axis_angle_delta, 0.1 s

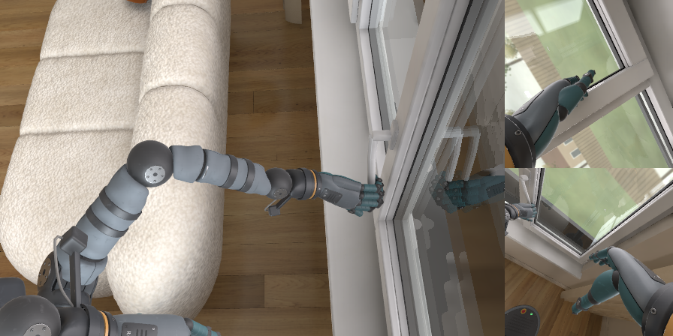R 323 31 1420, 0 0 -100, 100 0 0, 96, tips 15 -12 123, 21 106 124, 4 106 125, -13 107 122, -28 104 102. L 632 434 1110, 59 71 -39, -70 69 19, 0, tips 64 -96 80, 23 -80 105, 4 -83 111, -12 -73 105, -32 -69 92. Camera 494 -90 2106, -9 49 -87, 99 0 -10

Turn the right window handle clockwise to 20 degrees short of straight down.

right position: 0.4 0.0 -0.1; rotation: -0.20 0.76 -0.62 0.2
left position: -2.5 -2.9 -1.3; rotation: -0.42 0.70 -0.58 0.3; thumb: 0.0 0.0 -0.1; index: 0.0 0.0 0.0; middle: 0.1 -0.1 0.1; ring: -0.1 -0.4 0.0; little: 0.0 0.1 -0.1
